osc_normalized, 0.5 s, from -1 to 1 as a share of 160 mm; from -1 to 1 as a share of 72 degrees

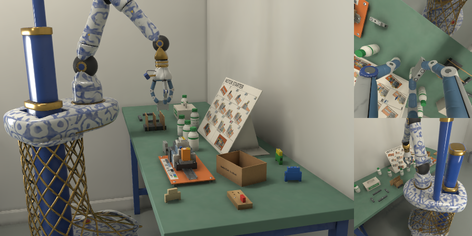R 255 -307 190, -3 -4 -100, 56 83 -5, 49, tips 0 -39 147, 26 14 147, -25 13 147. Base. Camera -938 -1505 516, 71 66 -24, 68 -73 -2

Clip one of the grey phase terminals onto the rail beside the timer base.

[0.000, 0.000, 0.000, 0.000, 0.000, 0.000, 0.53, 0.000, 0.000, 0.000, 0.000, 0.000, 0.000, 0.000, 0.000, 0.000, -0.263, -0.394, -0.001]
